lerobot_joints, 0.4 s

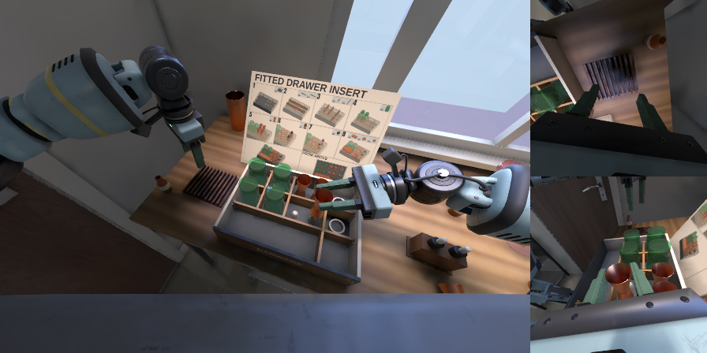R joints 97 70 -89 123 -35 32 101, 410 -136 138, 6 94 -34, 100 -7 0, 41. L joints 115 36 -82 94 87 -100 8, 538 196 148, -1 6 -100, 76 65 4, 67. Torso joints 396. Base. Head 0 52. Camera 193 0 493, 62 0 -79, 0 -100 0
{"right_j1.pos": 96.8, "right_j2.pos": 70.3, "right_j3.pos": -88.5, "right_j4.pos": 122.6, "right_j5.pos": -35.5, "right_j6.pos": 32.4, "right_j7.pos": 100.5, "right_grip.pos": 37, "left_j1.pos": 115.2, "left_j2.pos": 36.2, "left_j3.pos": -81.7, "left_j4.pos": 94.2, "left_j5.pos": 86.9, "left_j6.pos": -100.2, "left_j7.pos": 8.4, "left_grip.pos": 61, "t1.pos": 395.7, "forward.pos": 0.0, "left.pos": 0.0, "turn_left.pos": 0.0, "pan.pos": -0.1, "tilt.pos": 51.9}

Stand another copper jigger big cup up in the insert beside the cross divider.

{"right_j1.pos": 93.5, "right_j2.pos": 69.7, "right_j3.pos": -88.0, "right_j4.pos": 121.5, "right_j5.pos": -34.4, "right_j6.pos": 31.7, "right_j7.pos": 96.3, "right_grip.pos": 28, "left_j1.pos": 115.3, "left_j2.pos": 36.2, "left_j3.pos": -81.7, "left_j4.pos": 94.1, "left_j5.pos": 87.0, "left_j6.pos": -100.3, "left_j7.pos": 8.4, "left_grip.pos": 61, "t1.pos": 395.8, "forward.pos": 0.0, "left.pos": 0.0, "turn_left.pos": 0.0, "pan.pos": -0.1, "tilt.pos": 51.9}
